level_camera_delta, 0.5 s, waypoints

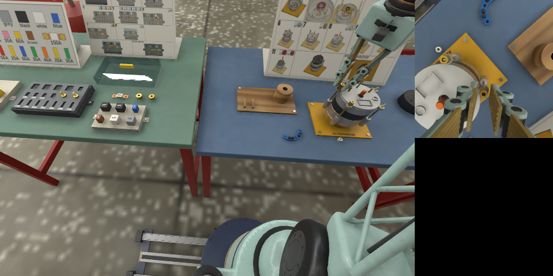R 498 467 531, 0 100 0, -59 0 81, 20. Base. Camera 1443, 0 85 53, 100 0 0

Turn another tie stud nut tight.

R500500500500405500500
